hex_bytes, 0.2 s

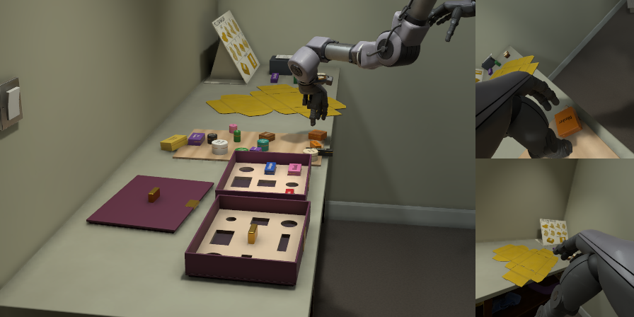R 654 343 2242, -56 82 6, -43 -36 83, 96, tips 15 -12 123, 26 105 124, 5 106 125, -16 106 122, -40 102 103. L 251 597 2069, 0 100 -1, -43 -1 -90, 58, tips 14 -10 125, 24 -83 125, 5 -83 125, -11 -40 66, -27 -38 59. Base. Camera 676, 0 33 94, 100 0 0

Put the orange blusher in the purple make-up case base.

8008008008008008000008008008008008008008008008008008008008008008007E774F85F8027F88FD656800800800800800800800800800800800800800800800800800800
